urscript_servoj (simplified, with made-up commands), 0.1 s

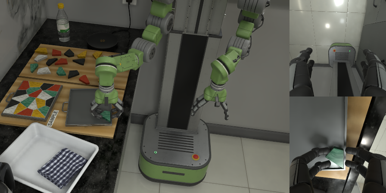R joints 23 -8 58 62 121 147 -3, 472 -367 24, 0 0 -100, -18 98 0, 34, tips 19 -25 131, 18 25 131, -18 25 131, -18 -25 131. L joints -22 -41 80 71 124 143 -124, 381 77 26, 0 0 -100, 0 -100 0, 126, tips 18 74 147, 18 -74 147, -18 -74 147, -18 74 147. Torso joints 694. Base. Camera 1406 -172 978, -75 -3 -66, -10 99 7
right: servoj([0.4064, -0.1358, 1.0146, 1.0816, 2.1033, 2.5656, -0.0557])
right: rq_move(186)
right: set_thumb([0.019, -0.025, 0.131])
right: set_index([0.018, 0.025, 0.131])
right: set_middle([-0.018, 0.025, 0.131])
right: set_ring([-0.018, -0.025, 0.131])
left: servoj([-0.3819, -0.7116, 1.3926, 1.2468, 2.1586, 2.4980, -2.1717])
left: rq_move(0)
left: set_thumb([0.018, 0.074, 0.147])
left: set_index([0.018, -0.074, 0.147])
left: set_middle([-0.018, -0.074, 0.147])
left: set_ring([-0.018, 0.074, 0.147])
set_torso([0.694])
set_base([0.000, 0.000, 0.0000])

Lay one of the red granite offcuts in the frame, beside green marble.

right: servoj([0.4092, -0.1408, 1.0408, 1.0696, 2.0861, 2.5868, -0.0758])
right: set_middle([-0.018, 0.025, 0.130])
set_base([0.000, 0.000, 0.0004])
